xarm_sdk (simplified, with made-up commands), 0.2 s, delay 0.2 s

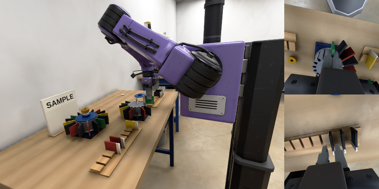R 466 -413 945, 0 0 -100, 13 -99 0, 19. L 365 -70 978, 0 0 -100, -14 99 0, 5. Base. Camera 13 627 1231, 48 -83 -29, -88 -48 -7
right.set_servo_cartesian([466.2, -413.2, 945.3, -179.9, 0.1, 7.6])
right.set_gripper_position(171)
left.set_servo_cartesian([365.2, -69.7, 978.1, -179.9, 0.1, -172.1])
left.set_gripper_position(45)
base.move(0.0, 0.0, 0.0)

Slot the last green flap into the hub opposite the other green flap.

right.set_servo_cartesian([466.0, -412.7, 938.8, -179.9, 0.1, 8.1])
left.set_servo_cartesian([365.5, -70.2, 972.6, -179.8, -0.4, -172.1])
left.set_gripper_position(0)
